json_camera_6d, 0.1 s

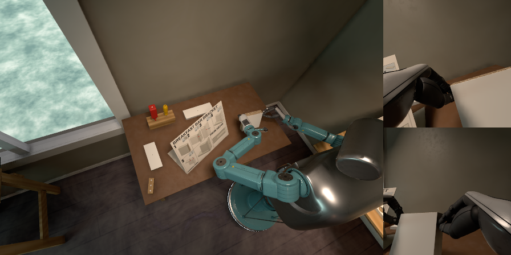R 513 -97 1250, -93 14 33, -18 -98 -9, 0, tips 14 39 123, 22 48 124, 4 49 125. L 351 -61 1220, 8 -12 99, 51 86 6, 0, tips 15 -42 124, 21 -53 126, 4 -50 125. Base. Camera 1910, 7 -45 -89
{"right": {"position": [0.513, -0.097, 1.250], "rotation": [-0.310, 0.145, -0.939, -0.177, -0.980, -0.093], "gripper": 0.000, "thumb": [0.014, 0.039, 0.123], "index": [0.022, 0.048, 0.124], "middle": [0.004, 0.049, 0.125]}, "left": {"position": [0.351, -0.061, 1.220], "rotation": [0.857, -0.499, -0.130, 0.509, 0.859, 0.057], "gripper": 0.000, "thumb": [0.015, -0.042, 0.124], "index": [0.021, -0.053, 0.126], "middle": [0.004, -0.050, 0.125]}, "base": [0.000, 0.000, 0.000]}

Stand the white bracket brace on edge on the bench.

{"right": {"position": [0.514, -0.084, 1.241], "rotation": [-0.279, 0.265, -0.923, -0.152, -0.961, -0.230], "gripper": 0.000, "thumb": [0.014, 0.042, 0.123], "index": [0.022, 0.050, 0.125], "middle": [0.004, 0.049, 0.125]}, "left": {"position": [0.359, -0.050, 1.214], "rotation": [0.876, -0.452, -0.168, 0.478, 0.860, 0.176], "gripper": 0.000, "thumb": [0.015, -0.045, 0.123], "index": [0.021, -0.048, 0.124], "middle": [0.004, -0.049, 0.124]}, "base": [0.000, 0.000, 0.000]}
